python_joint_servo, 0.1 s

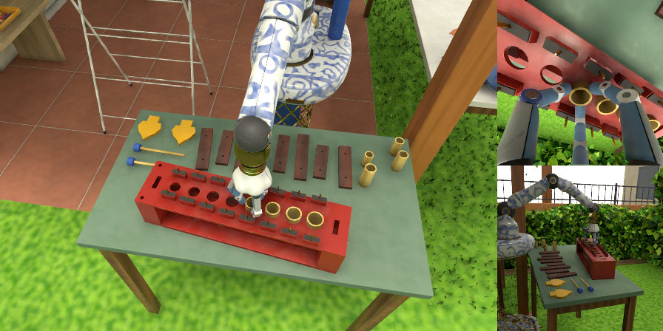R joints 1 51 -6 76 7 53 -91, 627 -45 139, 1 1 -100, 13 99 1, 33, tips 0 -24 146, 21 12 146, -21 12 147. Torso joints 587. Base. Camera 1091 16 901, -60 -9 -79, -15 99 0
arm.servo_j([0.014, 0.887, -0.113, 1.321, 0.118, 0.929, -1.593])
arm.gripper.move(0.033)
arm.move_thumb(0.000, -0.024, 0.146)
arm.move_index(0.021, 0.012, 0.146)
arm.move_middle(-0.021, 0.012, 0.147)
torso.move(0.587)
base.move(0.000, 0.000, 0.000)

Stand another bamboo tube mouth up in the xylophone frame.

arm.servo_j([0.014, 0.884, -0.113, 1.323, 0.118, 0.930, -1.594])
arm.gripper.move(0.036)
arm.move_thumb(0.000, -0.026, 0.146)
arm.move_index(0.023, 0.013, 0.146)
arm.move_middle(-0.023, 0.013, 0.147)
